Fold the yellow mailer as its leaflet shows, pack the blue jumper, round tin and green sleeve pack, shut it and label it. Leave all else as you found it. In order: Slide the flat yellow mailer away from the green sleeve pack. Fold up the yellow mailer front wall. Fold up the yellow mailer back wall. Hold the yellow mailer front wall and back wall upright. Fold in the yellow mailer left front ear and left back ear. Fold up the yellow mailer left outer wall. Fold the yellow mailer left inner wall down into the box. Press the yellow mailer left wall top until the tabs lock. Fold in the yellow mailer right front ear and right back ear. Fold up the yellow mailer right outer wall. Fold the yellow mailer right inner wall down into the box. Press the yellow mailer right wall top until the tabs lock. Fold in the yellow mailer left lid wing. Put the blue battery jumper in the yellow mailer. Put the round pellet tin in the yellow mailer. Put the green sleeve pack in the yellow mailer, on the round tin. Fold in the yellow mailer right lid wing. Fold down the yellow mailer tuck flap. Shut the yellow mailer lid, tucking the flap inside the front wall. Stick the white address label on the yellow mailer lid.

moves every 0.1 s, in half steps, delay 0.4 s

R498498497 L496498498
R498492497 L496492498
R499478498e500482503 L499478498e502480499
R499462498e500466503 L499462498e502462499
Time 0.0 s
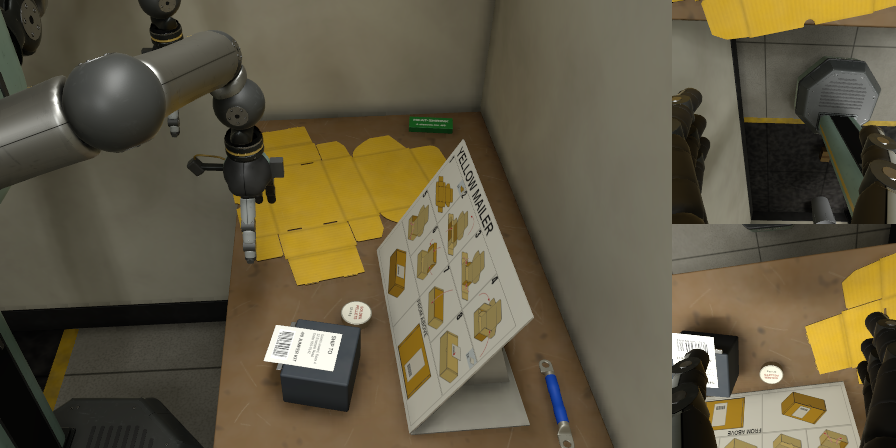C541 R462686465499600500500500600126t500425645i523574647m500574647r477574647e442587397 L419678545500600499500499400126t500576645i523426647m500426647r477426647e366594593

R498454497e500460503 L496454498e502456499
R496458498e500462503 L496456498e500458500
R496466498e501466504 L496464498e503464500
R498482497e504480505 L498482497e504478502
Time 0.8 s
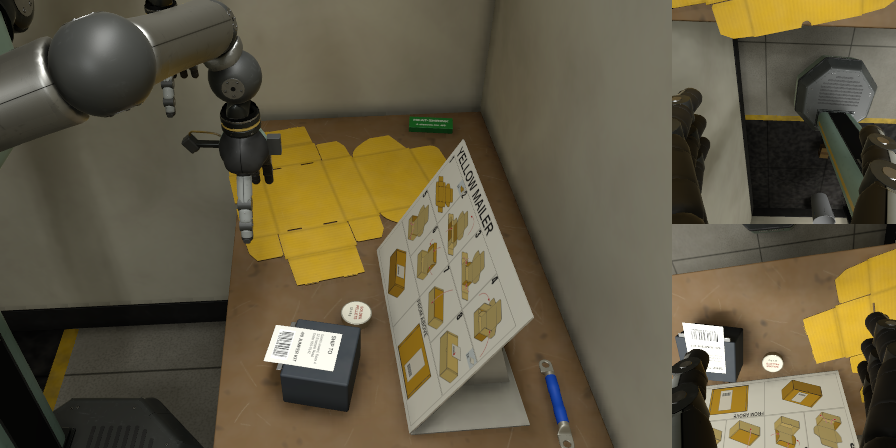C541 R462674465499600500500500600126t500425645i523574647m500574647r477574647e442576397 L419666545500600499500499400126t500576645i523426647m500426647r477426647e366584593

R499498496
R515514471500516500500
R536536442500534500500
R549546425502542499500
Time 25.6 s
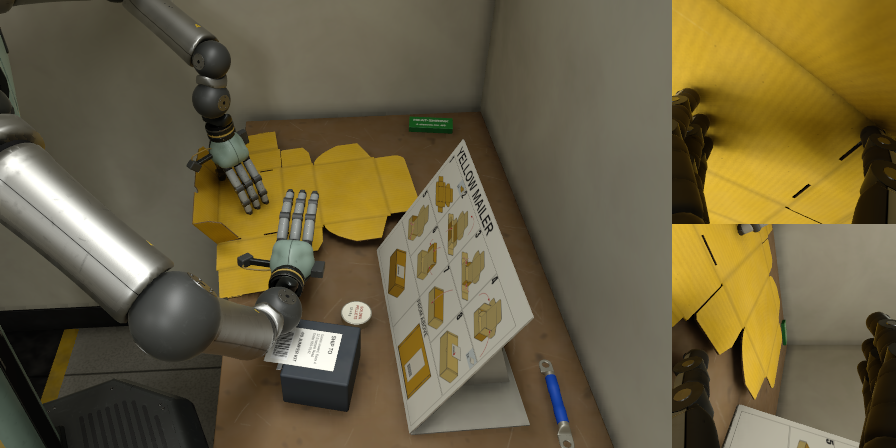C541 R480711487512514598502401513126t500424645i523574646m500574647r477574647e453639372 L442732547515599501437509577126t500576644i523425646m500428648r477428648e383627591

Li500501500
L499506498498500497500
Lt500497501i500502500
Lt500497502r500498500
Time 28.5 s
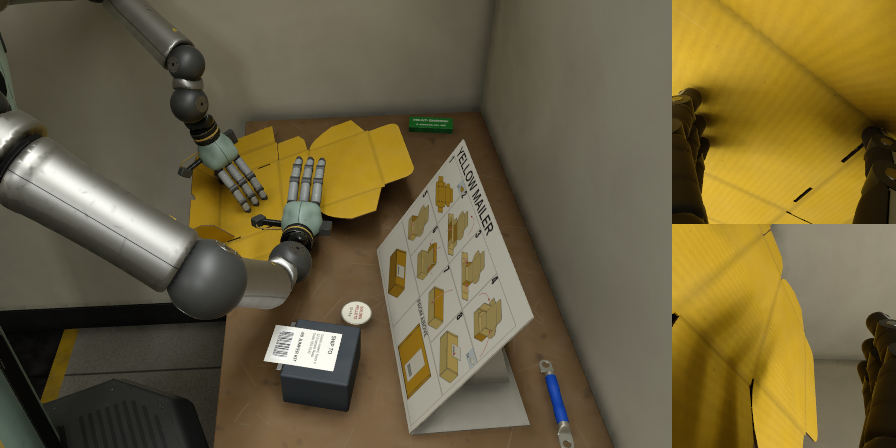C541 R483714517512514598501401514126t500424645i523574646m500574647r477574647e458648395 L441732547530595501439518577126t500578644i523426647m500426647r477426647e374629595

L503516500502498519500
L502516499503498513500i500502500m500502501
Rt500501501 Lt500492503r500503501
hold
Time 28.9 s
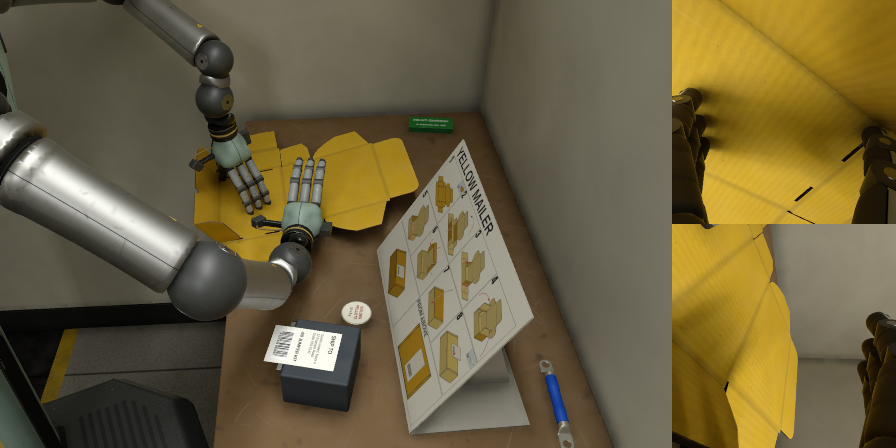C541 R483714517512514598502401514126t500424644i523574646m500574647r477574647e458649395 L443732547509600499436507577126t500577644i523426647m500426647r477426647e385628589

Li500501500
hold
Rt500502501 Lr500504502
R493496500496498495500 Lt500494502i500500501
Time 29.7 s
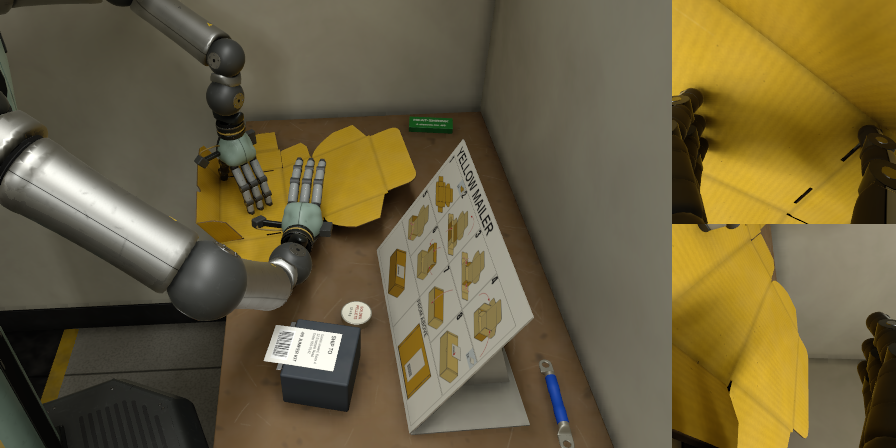C541 R483714517512514598500401514126t500424645i523574646m500574647r477574647e458649395 L443732547503600498436504577126t500575645i523427646m500426646r477425646e388628587

R452480499490478464500t500508504 L499514498t500495502i500500499m500503501
R450486498490476464500t500509504e520460503 Li500499499
R449490496492474466500t500511505
R451492495493472468500t500512505 L500516500m500502501r500505503
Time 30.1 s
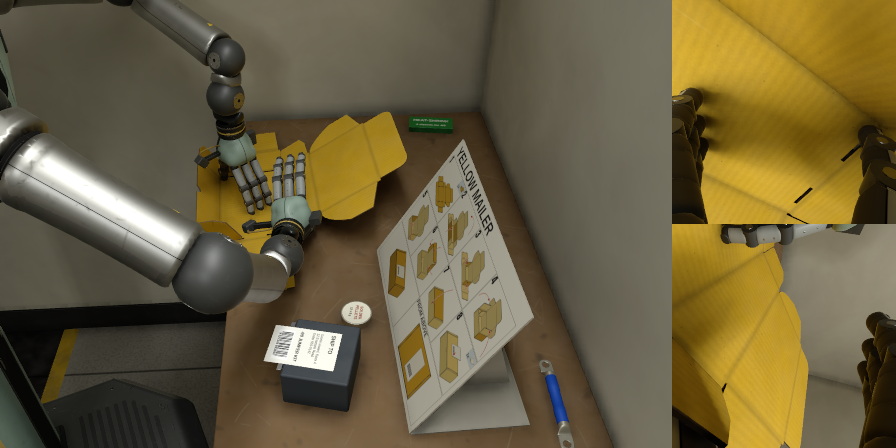C541 R477711517507518598473405519126t500419643i523574646m500574647r477574647e460644393 L443732547503600498436504577126t500575645i523427647m500426647r477425646e388628587

R450494493493474470500t500512505e507480492 Lt500496502i500499500
R453498491494476472500t500513505e503486490
R455502487497478477500t500513505e502488493 Li500499500r500505502
R465504481498482484500t500512504e497494487
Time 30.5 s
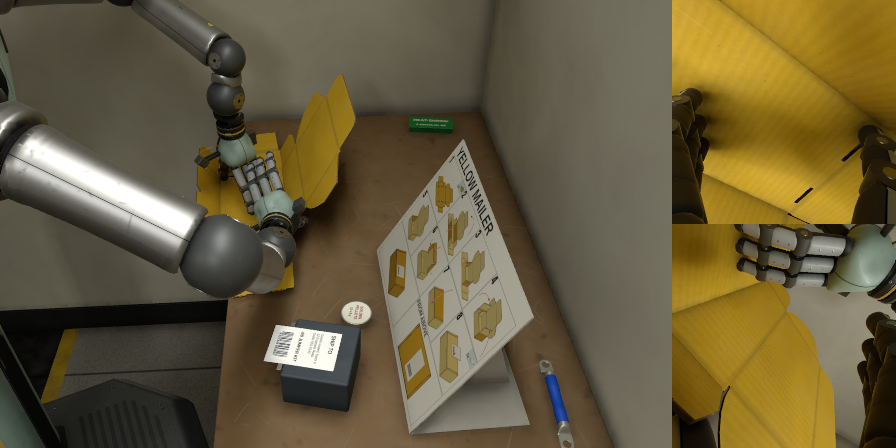C541 R467709515495523597445418517126t500420643i523574646m500574647r477574647e464637393 L443732547503600498436504577126t500575645i523427647m500426647r477426646e388628587

R486502468498492497500e490500467 Lr500504501
R503498458498502511500e487500460 Li500501500
R510498457499508518500t500506502e488496464 Lm500501500
R512492476499512521500
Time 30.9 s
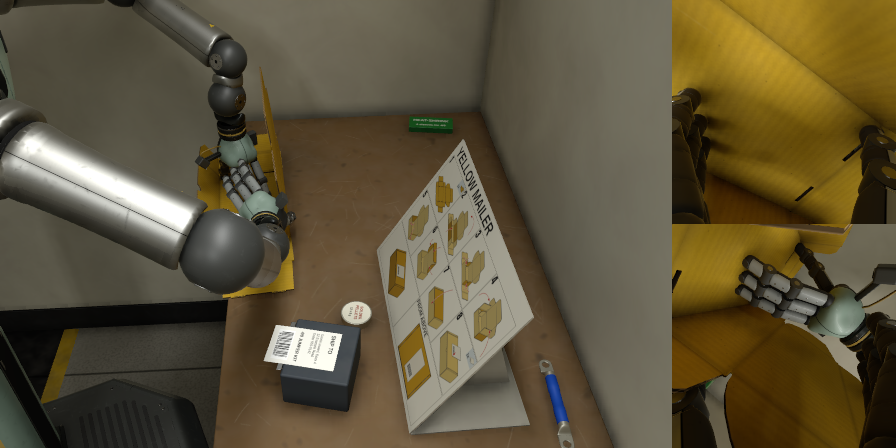C541 R458710512485528595428431509126t500425645i523574646m500574647r477574647e465633391 L443732546502600499436502577126t500576645i523425646m500427647r477427647e389628586

R510484507497514525500t500501501
R508478534496514528500t500500501 L497516502i500501501m500500501r500503501
R511478547496514528500t500500501 Lt500493503
R514482552496514528500t500501500
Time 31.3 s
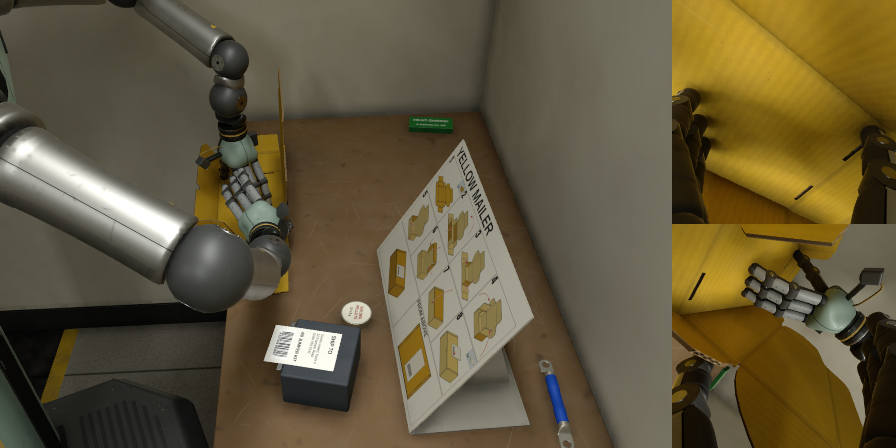C541 R460709504485528595433426511126t500431647i523574646m500574647r477574647e462632384 L443732546501600499437501577126t500576645i523425646m500427647r477427647e390628586

R519490551498514527500t500502500
R523494533499512526500 Li500502501r500503501
R521492484499508526500t500501500 Lm500500499
R519488435499506526500t500499500 Lr500503501
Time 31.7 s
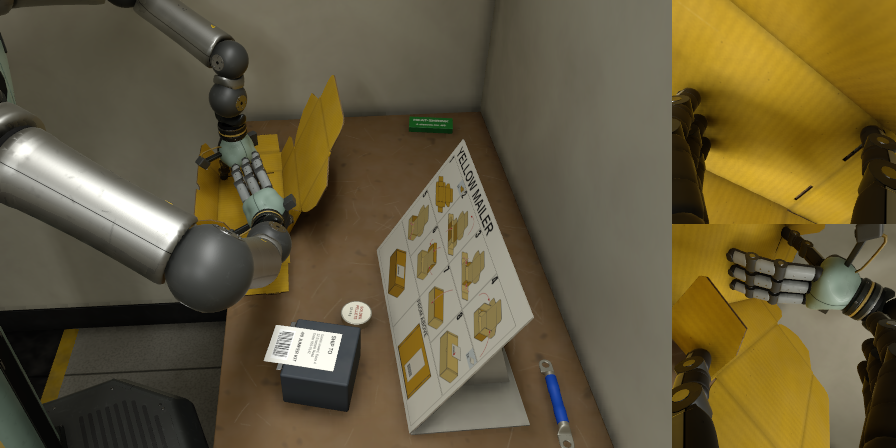C541 R463705511490528595451415520126t500425646i523574646m500574647r477574647e462633384 L443732546501600499436501577126t500576645i523425646m500427647r477427647e390628586

R518490411501506527500e481476436
R518492408500506530500t500498499e479476440 Lt500493502i500503501
R524498406500504533500t500498499e475478441 L497516502
R526504409498502534500
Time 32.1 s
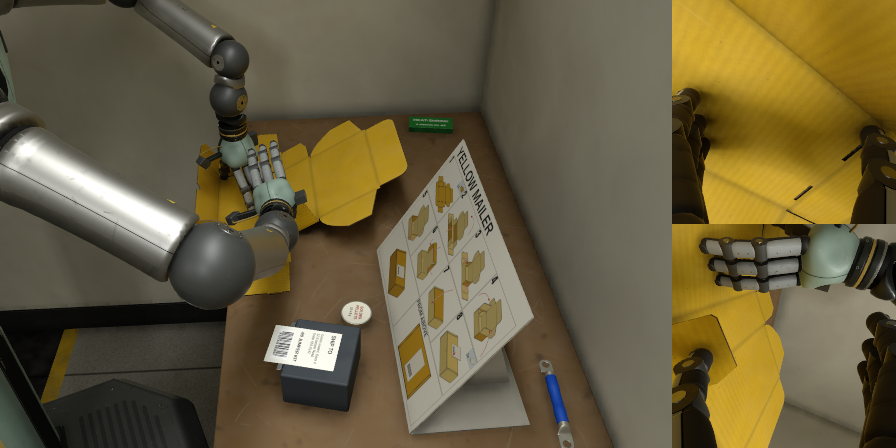C541 R467703512492528596470408524126t500428646i523574646m500574647r477574647e463634386 L443732547501600499436501577126t500576645i523425647m500426647r477426647e390628585

R525508418495504536500
R522510430494506538500 Li500504501m500500501
R520512447490506540500
R514514469487508543500 Lt500492503
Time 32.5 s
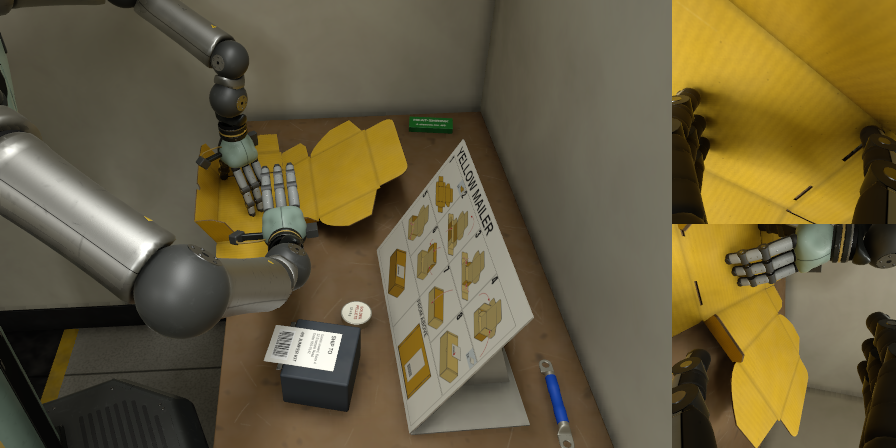C541 R472702491489526596494403525126t500426645i523574646m500574647r477574647e458629372 L443732547501600499436501577126t500576644i523425646m500426646r477426646e390628586

R512518489484512545500
R510518500481512545500
R508518507480512546500e512498516 Lt500492504i500504502
R506518508480514546500e515498519 Lm500501500
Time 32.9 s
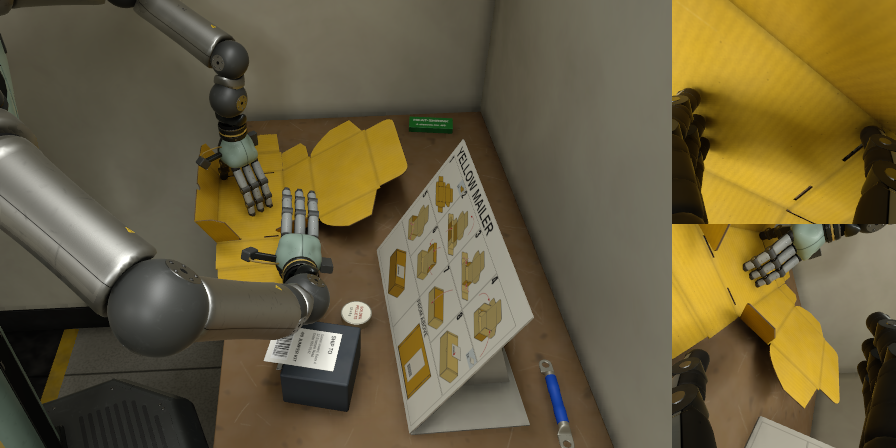C541 R477704477485528595524408531126t500425645i523574646m500574647r477574647e453627364 L443732547501600499436501577126t500576644i523425646m500426647r477426646e390628586

R506522508480514546500
R506526508481516547500
R506528511482516546500
R503532510481518545500
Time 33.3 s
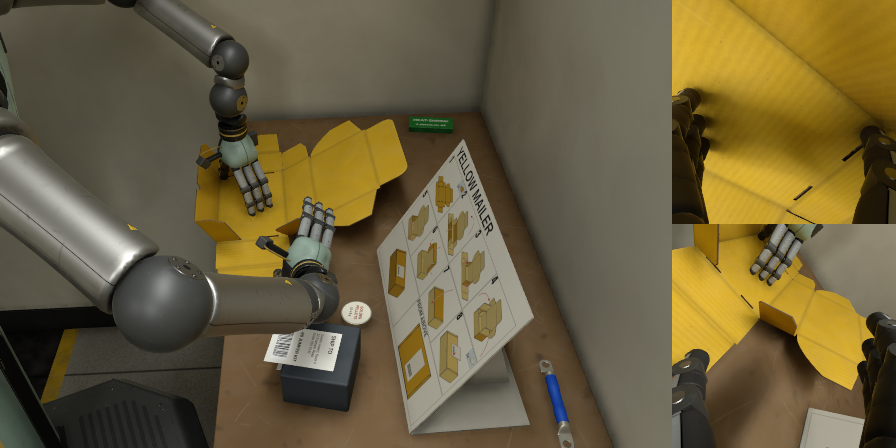C541 R479709477483536592557427539126t500425645i523574646m500574647r477574647e454627365 L443732547501600499436501577126t500576645i523425646m500426647r477426646e390628586

R503534513481520545500
R503538513483520543500 Li500504501
R501538514483520543500 Lt500491503r500503502
R501534514485518539500
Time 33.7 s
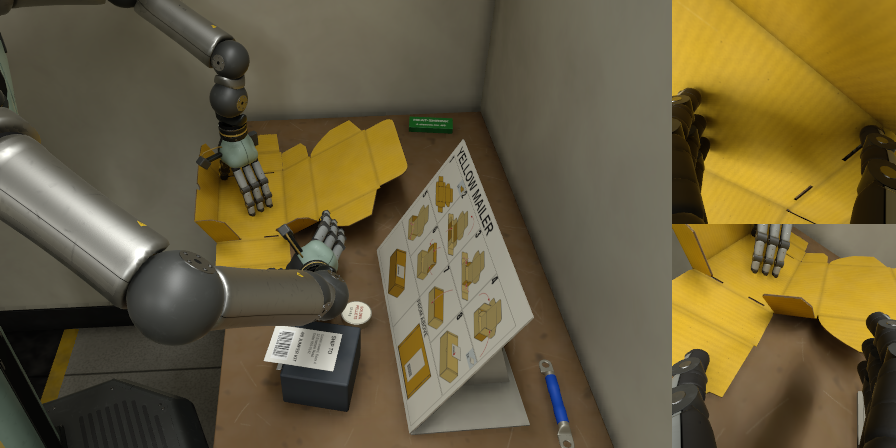C541 R481715478479542588582458539126t500425645i523574646m500574647r477574647e456629369 L443732546501600499436501577126t500576645i523426647m500426647r477426646e390628585

R500518507491510522500 Li500504502
R500504503
Li500505502
hold
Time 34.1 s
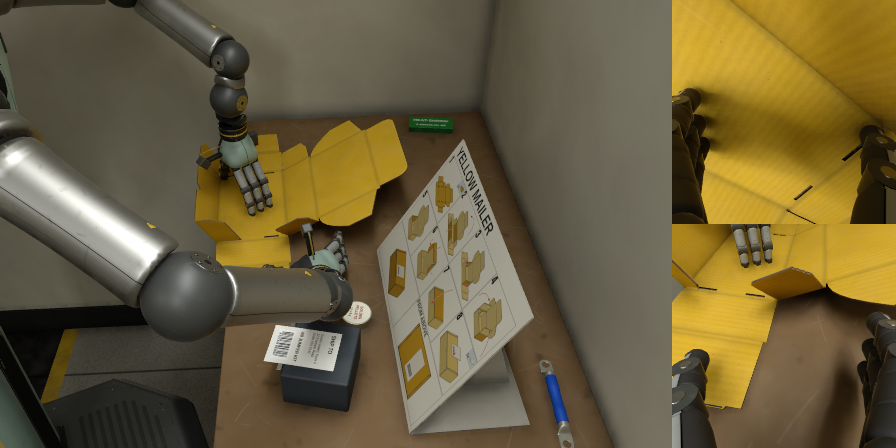C541 R481723481477547586596494529126t500425645i523574646m500574647r477574647e457634375 L443732547501600499436501577126t500576645i523426646m500426647r477426647e390628585

Lr500503501
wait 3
Rt500499500r500501500
Rt500493497i500506498m500506497r500507497
Rt500484490i500516491m500516491r500516491
Rt500478483i500523485m500524485r500523485 Lr500504501
Rt500479483i500522485m500522485r500522485
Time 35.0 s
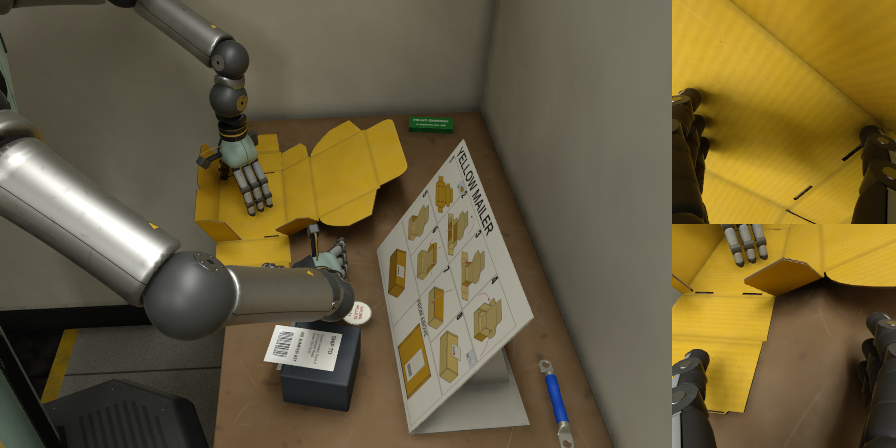C541 R481725481477547585596500526126t500425645i523574646m500574647r477574647e458636376 L443732547501600499436501577126t500576645i523426647m500426646r477426647e390628586

Rt500485487m500514489
hold
Ri500502498 Lm500502501
Rr500501499
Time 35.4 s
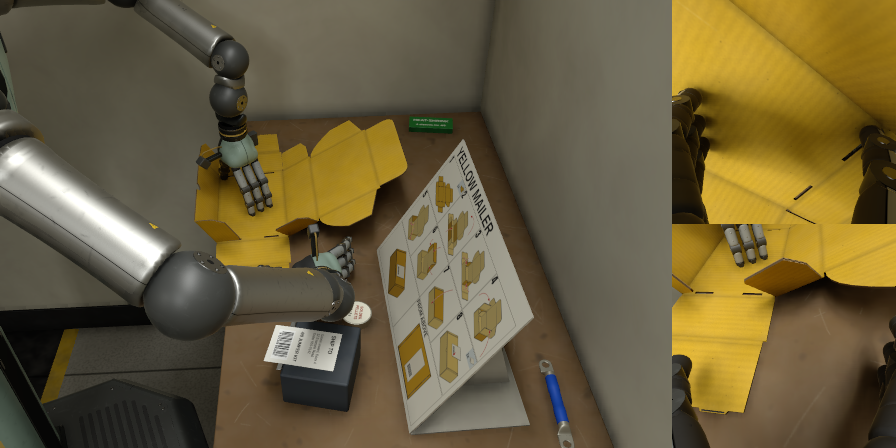C541 R481725481477547585596500526126t500409635i523592636m500592637r477592637e458636376 L443732547501600499436501577126t500576645i523426647m500426646r477426647e390628586

R504502509501500502500
R521512537505494504500
R530518563511488504500
R517514575516488505500
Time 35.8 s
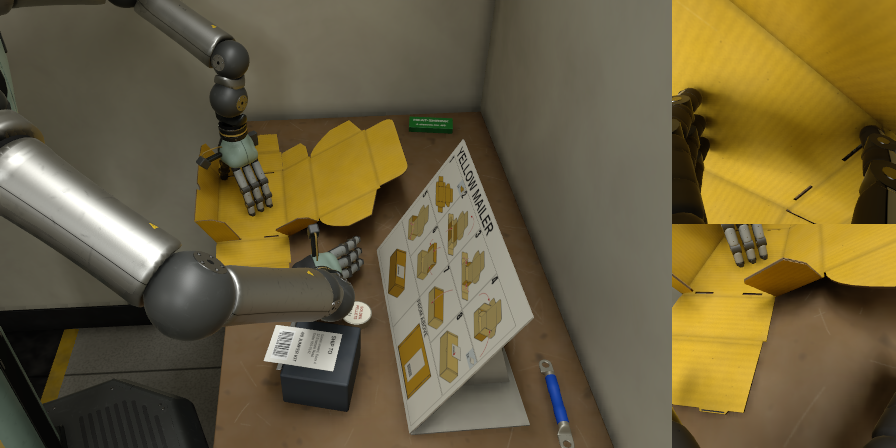C541 R481725481477547585596500526126t500398626i523602629m500602629r477602629e458636376 L443732547501600499436501577126t500576645i523426647m500426647r477426646e390628585

R500508573518490507500
R491506570520490507500
R486504564520490507500 Lt500491504
R472502546515492506500
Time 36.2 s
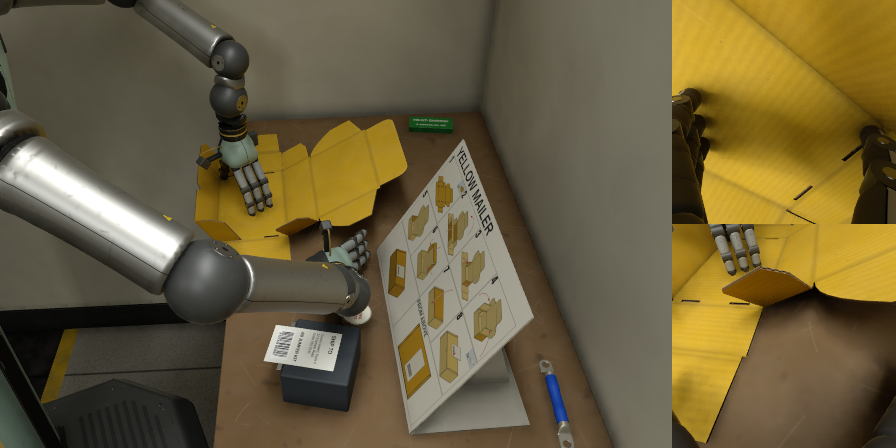C541 R486727490471541586595501532126t500398625i523602629m500601629r477602629e460640387 L443732547501600499436501577126t500576645i523426647m500426647r477426646e390628585

R457500530510494503500 Li500504502
R443500511
R433500498501498502500e496496462
R434498493500496500500
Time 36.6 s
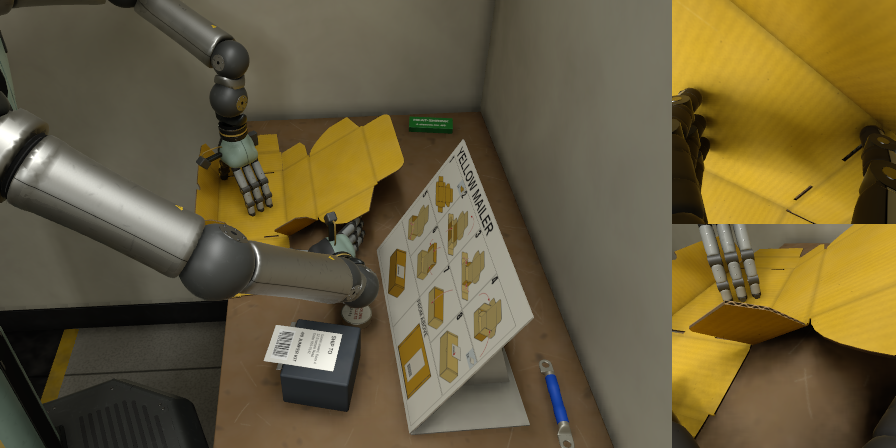C541 R483728505462526589592501540126t500398625i523602629m500601629r477602629e459650405 L443732547501600499436501577126t500576645i523426647m500426647r477426646e390628586

R435498494 Lt500491503r500503502
R436498496500498500500
R441500495
R448500497502502499500
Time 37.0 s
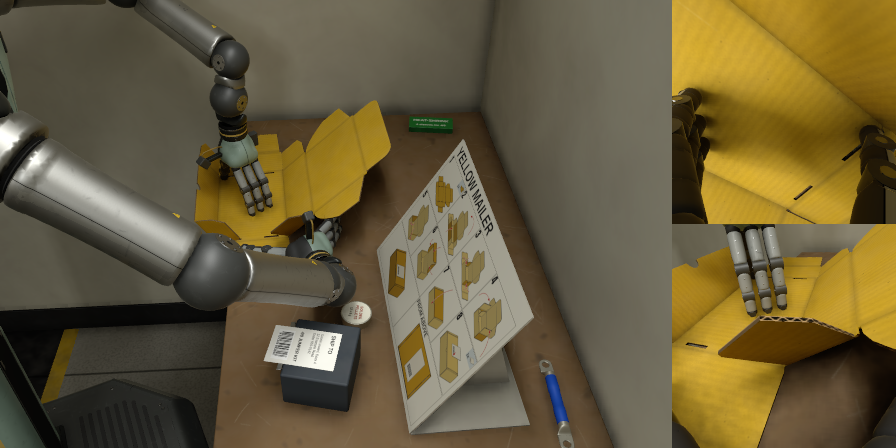C541 R470728506459523588591501542126t500398625i523602629m500601629r477602629e457652402 L443732547501600499436501577126t500576645i523426647m500426647r477426646e390628585

R457500503503508498500
R470504510506516495500
R481504517508522494500
R489500521508526494500i500498501 Lr500504501
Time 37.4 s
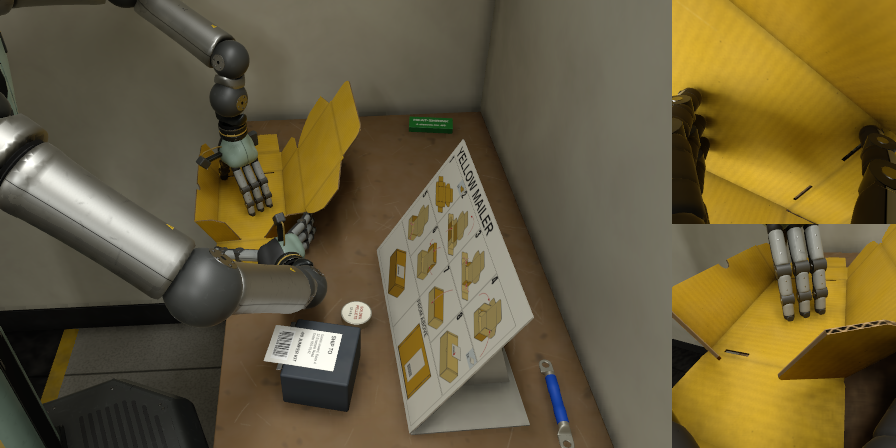C541 R457728505458523588590500543126t500398625i523603628m500601629r477602629e456652394 L443732547501600499436501577126t500575645i523426647m500426647r477426647e390628586

R484502522508526497500
R490496523509524498500i500498501 Li500505501
R495492524508522501500
R498498517508514501500i500501499
